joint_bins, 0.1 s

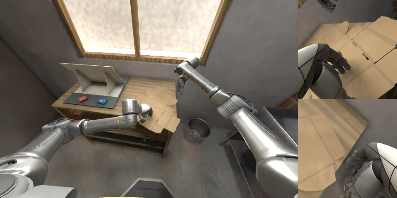R joints 60 32 -42 72 52 -93 42, 752 -206 883, -42 2 -91, 90 -6 -42, 59, tips 12 13 134, 25 88 135, 7 88 135, -11 89 131. L joints 39 39 -64 124 25 -73 50, 533 45 808, -1 1 -100, -82 57 1, 63, tips 12 -11 134, 25 -90 135, 7 -91 135, -11 -92 131. Torso joints 694. Base. Head 3 45. Camera 138 5 1395, 71 4 -71, 6 -100 0

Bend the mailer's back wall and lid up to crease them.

128 127 128 126 127 130 127 143 128 128 128 128 128 128 128 128 128 128 128 128 124 129 128 126 122 137 126 156 128 128 128 128 128 128 128 128 128 128 128 128 128 128 128 128 128 128
